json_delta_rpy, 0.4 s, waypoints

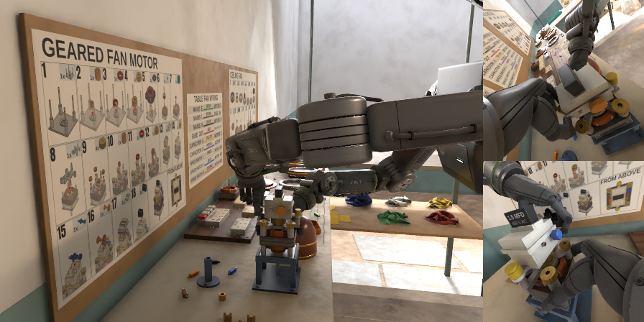R 476 -59 114, 0 83 -56, 100 0 0, 81, tips 13 -11 103, 20 90 104, 5 90 105, -8 34 56, -18 33 50. L 523 -35 161, -5 0 -100, -10 100 1, 14, tips 14 -21 91, 14 -58 91, 5 -37 62, -8 -34 56, -18 -33 50. Camera 385 840 453, 20 -96 -18, -98 -20 0

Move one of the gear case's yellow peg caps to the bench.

{"right": {"position": {"x": 0.1, "y": 0.9, "z": -0.5}, "rotation": {"roll": -0.1, "pitch": 0.0, "yaw": 0.0}, "grip": 0.91, "thumb": {"thumb_x": -0.2, "thumb_y": 1.1, "thumb_z": 0.4}, "index": {"index_x": 0.0, "index_y": -3.9, "index_z": 2.0}, "middle": {"middle_x": 0.0, "middle_y": -4.0, "middle_z": 0.0}, "ring": {"ring_x": 0.3, "ring_y": -0.2, "ring_z": 0.5}, "little": {"little_x": 0.1, "little_y": -0.6, "little_z": 0.3}}, "left": {"position": {"x": 0.0, "y": 0.2, "z": 0.0}, "thumb": {"thumb_x": 0.0, "thumb_y": 0.1, "thumb_z": 0.0}, "index": {"index_x": -0.7, "index_y": -0.1, "index_z": 0.3}, "middle": {"middle_x": 0.0, "middle_y": 0.0, "middle_z": 0.1}, "ring": {"ring_x": 0.0, "ring_y": 0.0, "ring_z": 0.1}, "little": {"little_x": 0.6, "little_y": 0.5, "little_z": -0.7}}}
